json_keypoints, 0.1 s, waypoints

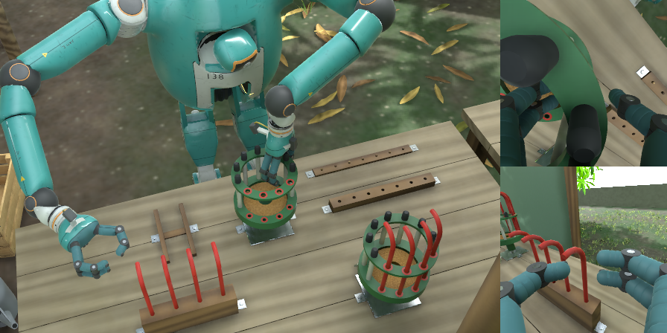R 657 -388 230, 81 58 -9, 59 -81 0, 26, tips 0 -22 130, 12 21 130, -12 21 130. L 462 39 153, 0 0 -100, -63 77 -1, 56, tips 0 37 146, 12 -36 146, -12 -36 147. Base. Camera 1363 -259 1273, -63 16 -76, 28 96 -4
{"right": {"points": [560.2, -458.1, 241.5, 643.4, -369.2, 230.3, 670.5, -406.6, 230.4], "thumb": [0.0, -22.4, 129.6], "index": [11.5, 20.9, 130.3], "middle": [-11.5, 20.9, 130.3]}, "left": {"points": [461.5, 39.8, 273.2, 437.8, 68.7, 153.0, 486.0, 9.8, 153.4], "thumb": [0.0, 37.3, 145.6], "index": [11.5, -35.7, 146.2], "middle": [-11.5, -36.0, 146.5]}, "base": [0.0, 0.0, 0.000]}

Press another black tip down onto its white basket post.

{"right": {"points": [560.5, -457.7, 239.5, 643.7, -369.0, 228.1, 670.6, -406.1, 228.1], "thumb": [0.0, -22.3, 129.7], "index": [11.5, 21.0, 130.2], "middle": [-11.5, 21.0, 130.2]}, "left": {"points": [468.5, 44.2, 271.2, 447.4, 76.0, 151.2, 490.3, 12.7, 151.2], "thumb": [0.0, 37.6, 145.7], "index": [11.5, -35.9, 146.2], "middle": [-11.5, -36.2, 146.5]}, "base": [-0.4, -0.3, 0.000]}
